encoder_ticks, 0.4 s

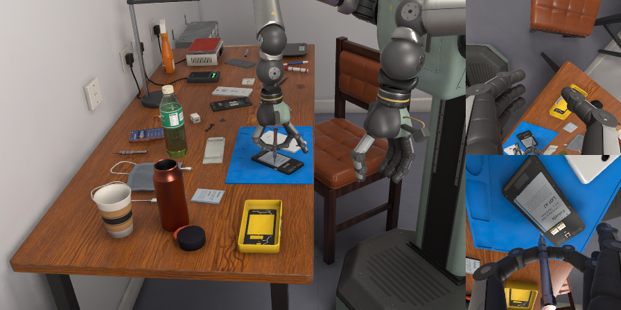R joints 116 30 -129 116 -53 10 8, 474 -134 66, 2 9 -100, -96 27 0, 5, tips 0 -13 129, 23 81 144, 0 10 131, -23 81 144. L joints 139 55 -126 125 -76 15 -26, 472 292 216, 18 0 -98, 98 -2 18, 52, tips 0 36 145, 23 -34 146, 0 -34 146, -23 -34 146. Torso joints 628. Base. Camera 1056 971 770, -33 -80 -49, -90 42 -8
3373,2389,583,3371,1446,2156,2139,5,0,-13,129,23,81,144,0,10,131,-23,81,144,3632,2676,614,3473,1187,2221,1755,52,0,36,145,23,-34,146,0,-34,146,-23,-34,146,628,0,0,2048

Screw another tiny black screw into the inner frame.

3394,2351,540,3329,1470,2234,1509,0,0,9,111,23,82,144,0,-23,101,-23,82,144,3630,2676,613,3474,1189,2218,1756,52,0,36,145,23,-34,146,0,-34,147,-23,-34,147,630,0,0,2048
